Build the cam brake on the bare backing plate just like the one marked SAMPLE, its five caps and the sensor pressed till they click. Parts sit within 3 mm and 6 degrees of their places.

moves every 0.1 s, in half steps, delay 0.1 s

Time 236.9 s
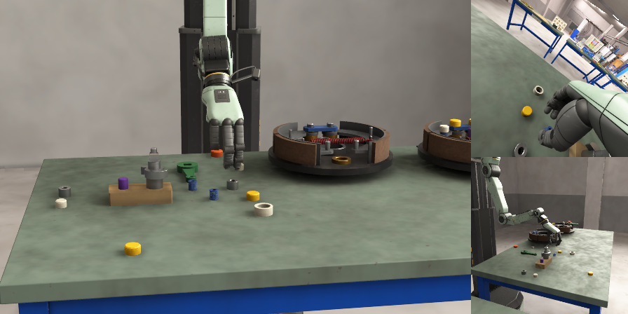C515 R496610653501600501515501401036t520529649i530583650m508583650r487549580e486570768

R463540472t500508498i500495499m500495499r500500497
R488534489t500501500i501500500m500499500r500499500
R501520498i500501500m500501500r500500501
R502506501499500502500
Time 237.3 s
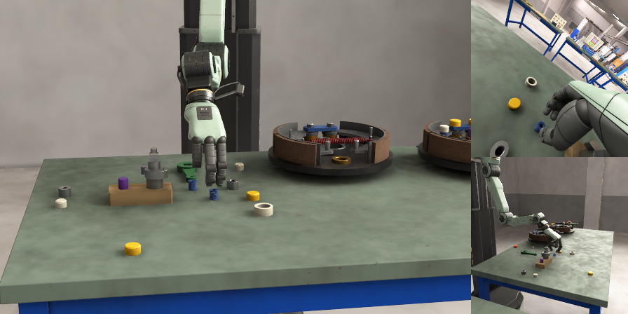C515 R489618648500600501514500401029t520532648i531580650m508580649r487548579e483568763

hold
hold
R503512500
R503522500
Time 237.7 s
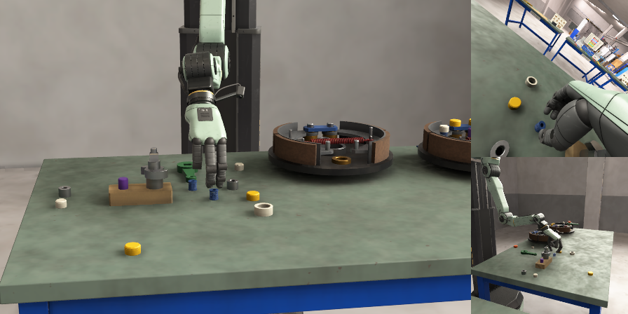C515 R489618648500600500514500401032t520531649i530582650m508582650r487549580e483569763

R500526500
R499526502
R500522500
R500516500
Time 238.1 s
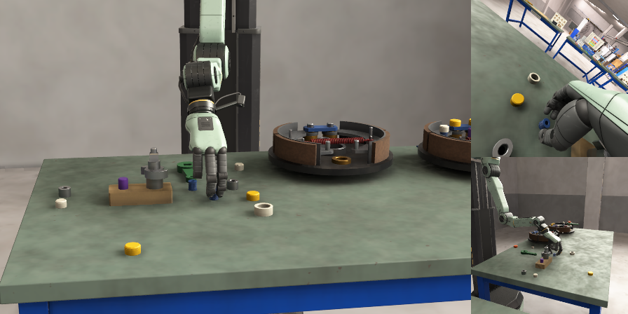C515 R489624648500600500514500401032t520531649i530582650m508582650r487549580e483569763

R500508500
hold
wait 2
Rt500503500i500497500m500497500
Rt500505500i500495500m500496500
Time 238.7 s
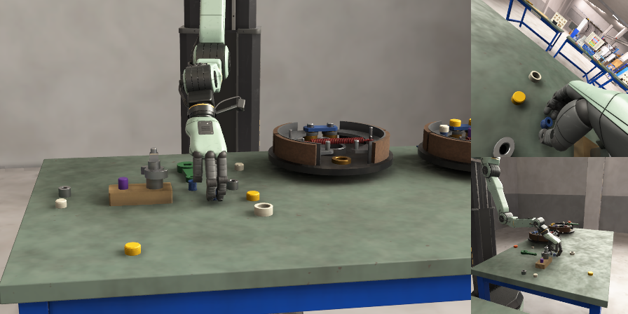C515 R489626648500600500514500401032t520531649i530582650m508582650r487549580e483569763

Rm500496500
Rt500504500i500495500m500495500
Rt500504500i500495500m500496500
Ri500495500m500495500
